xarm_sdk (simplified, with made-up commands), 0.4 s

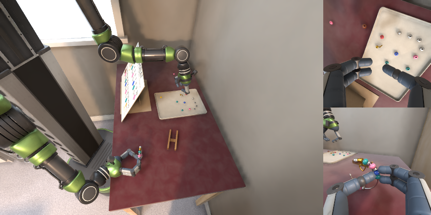R 465 -96 64, 80 60 0, 59 -79 17, 5, tips 0 -12 129, 12 11 130, -12 11 130. L 515 380 101, -13 25 -96, 72 -64 -26, 20, tips 0 19 130, 12 -18 131, -12 -18 131. Base. Camera 625 -303 732, -20 61 -77, 94 35 2
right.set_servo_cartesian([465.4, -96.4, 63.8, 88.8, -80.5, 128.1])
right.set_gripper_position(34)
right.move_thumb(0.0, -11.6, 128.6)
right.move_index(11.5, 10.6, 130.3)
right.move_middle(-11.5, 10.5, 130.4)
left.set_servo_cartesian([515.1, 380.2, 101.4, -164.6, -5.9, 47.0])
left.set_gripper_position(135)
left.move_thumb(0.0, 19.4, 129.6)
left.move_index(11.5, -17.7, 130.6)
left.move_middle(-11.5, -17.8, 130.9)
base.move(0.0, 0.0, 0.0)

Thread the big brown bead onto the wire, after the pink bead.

right.set_servo_cartesian([465.4, -96.2, 63.8, 88.5, -80.5, 128.4])
right.set_gripper_position(0)
right.move_thumb(0.0, -8.1, 126.9)
right.move_index(11.5, 5.3, 126.9)
right.move_middle(-11.5, 7.4, 129.0)
left.set_servo_cartesian([519.9, 486.9, 48.5, -174.9, -1.4, 66.1])
left.set_gripper_position(134)
left.move_thumb(0.0, 19.0, 129.5)
left.move_index(11.5, -17.4, 130.5)
left.move_middle(-11.5, -18.0, 131.1)
base.move(0.0, 0.1, 0.0)
